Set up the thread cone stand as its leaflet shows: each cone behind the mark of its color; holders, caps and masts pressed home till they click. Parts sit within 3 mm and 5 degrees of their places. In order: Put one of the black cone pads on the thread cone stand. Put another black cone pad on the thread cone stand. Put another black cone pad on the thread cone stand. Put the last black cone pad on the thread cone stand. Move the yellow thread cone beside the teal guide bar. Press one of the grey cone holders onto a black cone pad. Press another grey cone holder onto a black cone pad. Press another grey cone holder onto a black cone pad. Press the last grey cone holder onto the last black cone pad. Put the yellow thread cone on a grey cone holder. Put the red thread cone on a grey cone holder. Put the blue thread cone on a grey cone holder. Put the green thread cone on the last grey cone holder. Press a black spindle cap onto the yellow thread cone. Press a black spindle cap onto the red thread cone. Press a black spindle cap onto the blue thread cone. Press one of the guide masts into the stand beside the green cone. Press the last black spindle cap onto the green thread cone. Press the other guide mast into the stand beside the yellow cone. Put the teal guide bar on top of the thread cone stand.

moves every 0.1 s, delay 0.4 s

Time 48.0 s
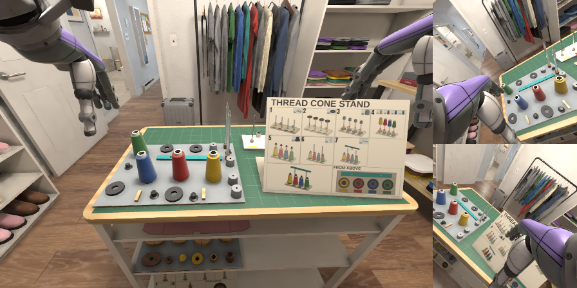C533 R564524317500600500481500598096t515488623i521606624m504606625r487607622e617503243 L446531325500600500519500402096t515512623i521394624m504394625r487393622e395513260

hold
R508502500
R522504501
R536507502
R543509501
R541509501
R535507502
R524505501
R511503500
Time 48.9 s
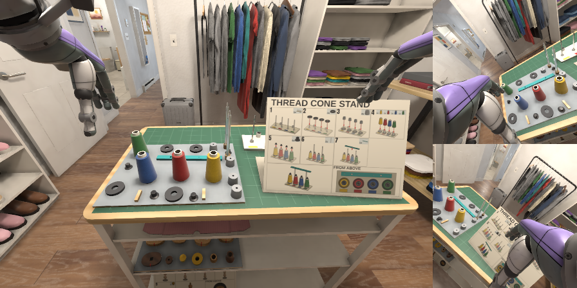C533 R575526318499600500481500598096t515488623i521606624m504606625r487607622e621512243 L446531325500600500519500402096t515512623i521394624m504394625r487393622e395514260

hold
R501500499
hold
hold
B501501500
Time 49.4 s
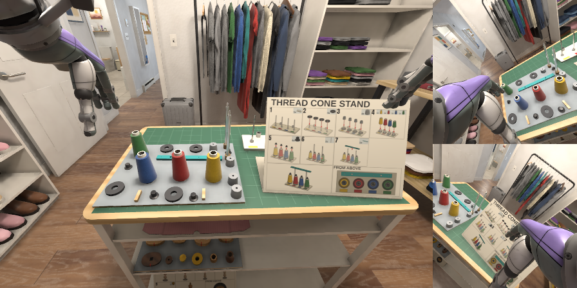C533 R587529318499600500481500598096t515488623i521606624m504606625r487607622e621535254 L446531325500600500519500402096t515512623i521394624m504394625r487393622e395514260

B502503499
B504507498
B506511497
B508515497
B509518496
B511521495
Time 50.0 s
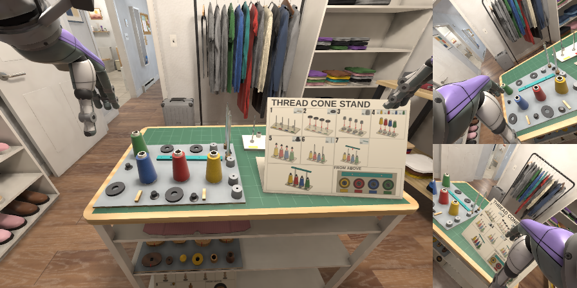C533 R588529318500600500481500598096t515488623i521606624m504606625r487607622e622535254 L446531325500600500519500402096t515512623i521394624m504394625r487393622e395514260

B513523494
B515526493
B516528493
B518531492
B519534491
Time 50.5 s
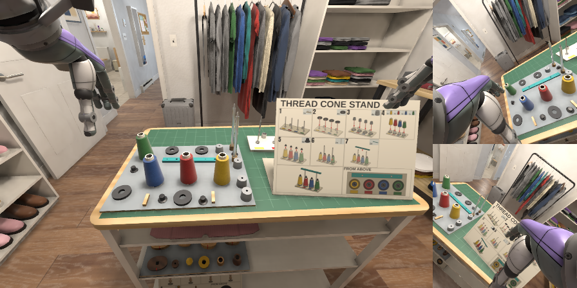C533 R588529318500600500481500598096t515488623i521606624m504606625r487607622e623535254 L446531325500600500519500402096t515512623i521394624m504394625r487393622e396514259

B520536491
B521537491
B522538490
B522539490
B522539490
